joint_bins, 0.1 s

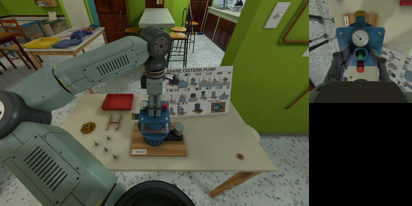R joints -65 108 64 120 61 102 29, 590 0 246, 0 0 -100, 100 -1 0, 57. Torso joints 618. Base. Head 0 43. Camera 239 0 593, 73 0 -68, 0 -100 0

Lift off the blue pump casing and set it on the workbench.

129 128 129 127 128 128 128 66 128 128 128 128 128 128
